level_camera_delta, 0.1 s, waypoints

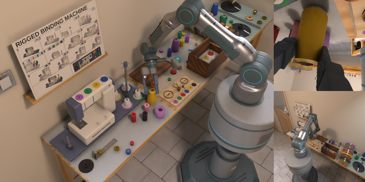R 108 1249 1135, 16 64 -75, 99 -9 14, 41. Base. Camera 1341, 0 74 68, 100 0 0

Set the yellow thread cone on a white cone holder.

R477439527501518499490 B500501500
